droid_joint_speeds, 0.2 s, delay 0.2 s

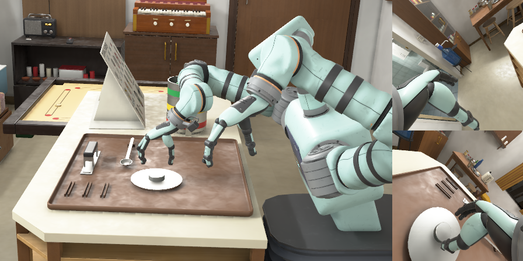R joints 117 48 -72 116 106 -117 136, 534 -26 66, 0 0 -100, 100 -8 0, 59, tips 12 3 104, 20 75 105, 5 75 105. L joints 88 137 -29 117 144 -110 84, 386 430 267, 0 0 -100, -87 -50 0, 81, tips 13 10 103, 18 -89 104, 3 -90 105. Torso joints 84. Base. Camera 487 1382 640, -4 -94 -33, -100 2 5

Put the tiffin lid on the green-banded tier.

[-0.18, -0.03, -0.06, 0.08, -0.25, 0.09, 0.00, 0.27, 0.000, 0.000, 0.000, 0.000, 0.000, 0.000, 0.000, 0.000, 0.000, 0.00, 0.00, 0.00, 0.00, 0.00, 0.00, 0.00, 0.00, 0.000, 0.000, 0.000, 0.000, 0.000, 0.000, 0.000, 0.000, 0.000, 0.000, 0.000, 0.000, 0.00]
